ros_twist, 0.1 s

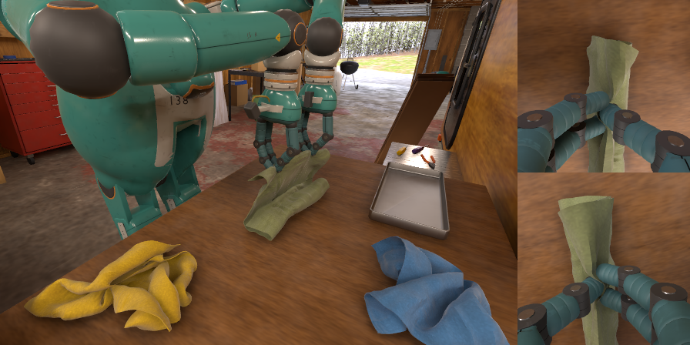R 414 -51 925, -1 0 -100, -99 15 1, 0, tips 0 -8 145, 12 2 147, -12 3 146. L 439 79 925, 0 0 -100, 99 -15 0, 0, tips 0 5 145, 12 -4 146, -12 -4 146. Base. Camera 655 -511 1138, -47 78 -41, 85 53 3

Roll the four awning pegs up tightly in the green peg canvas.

right_twist: {linear: {x: 0.000, y: 0.000, z: 0.000}, angular: {x: 0.00, y: 0.00, z: 0.00}}
right_gripper: {position: 0.000}
right_thumb: {thumb_x: 0.000, thumb_y: 0.000, thumb_z: 0.000}
right_index: {index_x: 0.000, index_y: 0.000, index_z: 0.000}
right_middle: {middle_x: 0.000, middle_y: 0.000, middle_z: 0.000}
left_twist: {linear: {x: 0.000, y: 0.000, z: 0.000}, angular: {x: 0.00, y: 0.00, z: 0.00}}
left_gripper: {position: 0.000}
left_thumb: {thumb_x: 0.000, thumb_y: 0.000, thumb_z: 0.000}
left_index: {index_x: 0.000, index_y: 0.000, index_z: 0.000}
left_middle: {middle_x: 0.000, middle_y: 0.000, middle_z: 0.000}
cmd_vel: {linear: {x: 0.000, y: 0.000}, angular: {z: 0.00}}
